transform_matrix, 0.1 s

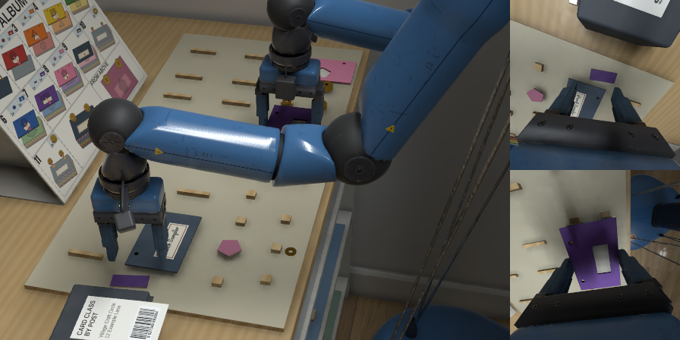R 397 -18 78, 0 0 -100, -100 -4 0, 83. L 543 330 61, -1 -1 -100, 98 19 -1, 64. Base. Camera 105 1167 918, 23 -76 -61, -96 -27 -2
right matrix: 0.038 -0.999 0.005 0.397 -0.999 -0.038 -0.004 -0.018 0.004 -0.005 -1.000 0.078; gripper: 0.083
left matrix: -0.193 0.981 -0.012 0.543 0.981 0.193 -0.009 0.330 -0.006 -0.013 -1.000 0.061; gripper: 0.064
base: 0.000 0.000 0.000

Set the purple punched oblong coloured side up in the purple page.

right matrix: 0.038 -0.999 0.002 0.397 -0.999 -0.038 -0.001 -0.017 0.001 -0.002 -1.000 0.078; gripper: 0.073
left matrix: -0.197 0.980 -0.001 0.551 0.980 0.197 0.000 0.345 0.000 -0.001 -1.000 0.049
